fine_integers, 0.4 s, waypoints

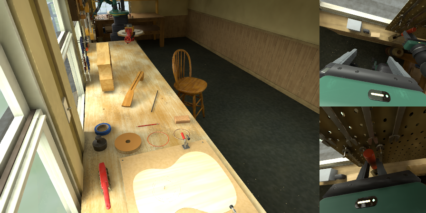R 645 119 144, 70 6 -71, 9 -100 0, 25. L 464 332 333, 25 0 -97, 0 -100 0, 110. Base. Camera 504 5501 895, -24 -80 -55, -96 28 0
64462,11948,14405,-28731,-1266,-11844,2454,46436,33216,33303,31134,-23,4011,11000,0,0,0

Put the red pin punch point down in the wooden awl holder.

64457,11986,9854,-28727,-1261,-11855,0,46439,33218,33301,31140,-25,4018,11000,14,18,1
